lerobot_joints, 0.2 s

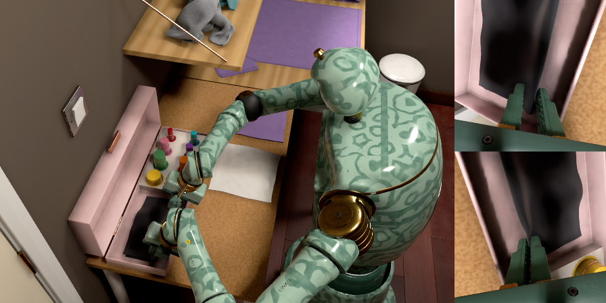R joints 86 -6 -79 78 80 -107 21, 569 113 29, 40 9 -91, 92 1 40, 4. L joints 77 58 -68 115 85 -91 -8, 567 266 28, 41 -6 -91, -91 -1 -41, 18. Torso joints 190. Base. Camera 275 775 1113, 13 -63 -76, -98 -22 2
{"right_j1.pos": 86.2, "right_j2.pos": -5.6, "right_j3.pos": -78.7, "right_j4.pos": 77.6, "right_j5.pos": 80.1, "right_j6.pos": -107.2, "right_j7.pos": 20.8, "right_grip.pos": 4, "left_j1.pos": 77.1, "left_j2.pos": 58.0, "left_j3.pos": -67.9, "left_j4.pos": 114.7, "left_j5.pos": 85.1, "left_j6.pos": -91.4, "left_j7.pos": -8.0, "left_grip.pos": 16, "t1.pos": 190.0, "forward.pos": 0.0, "left.pos": 0.0, "turn_left.pos": 0.0}

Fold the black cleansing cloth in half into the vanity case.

{"right_j1.pos": 86.2, "right_j2.pos": -5.7, "right_j3.pos": -78.8, "right_j4.pos": 77.4, "right_j5.pos": 79.9, "right_j6.pos": -106.9, "right_j7.pos": 20.5, "right_grip.pos": 17, "left_j1.pos": 77.1, "left_j2.pos": 58.0, "left_j3.pos": -67.9, "left_j4.pos": 114.7, "left_j5.pos": 85.1, "left_j6.pos": -91.4, "left_j7.pos": -8.1, "left_grip.pos": 16, "t1.pos": 189.9, "forward.pos": -0.2, "left.pos": 0.0, "turn_left.pos": 0.0}
